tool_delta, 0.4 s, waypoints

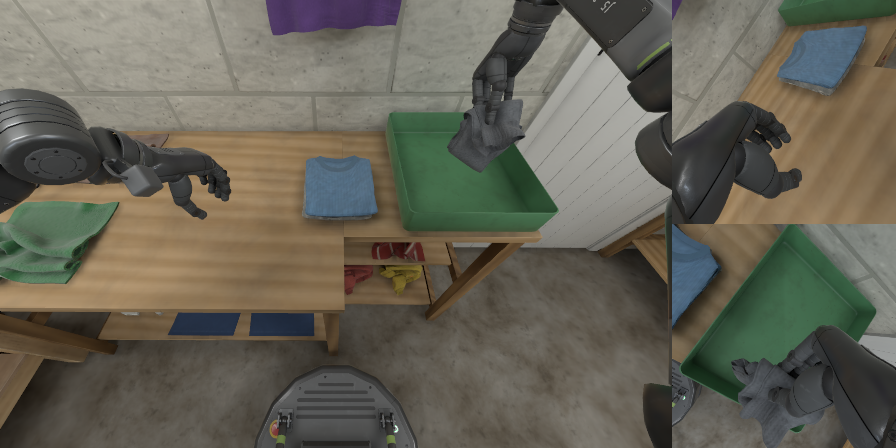R 288 270 453, 0 81 -59, 0 59 81, 8, tips 15 27 125, 22 50 126, 2 50 126, -13 49 123, -28 49 109. L -231 347 300, -1 100 0, -50 0 -87, 36, tips 15 -21 125, 21 -72 126, 4 -72 125, -12 -72 122, -28 -74 109. Base. Head 0 46. Camera 1272, 0 81 59, 100 0 0

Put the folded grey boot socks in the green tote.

R502500500501500500492t506547478i496476487m503486492r501499499l500500500 L498501500500500500501t500500500i500500500m500499499r499500501l500501500 B499475500 E499500
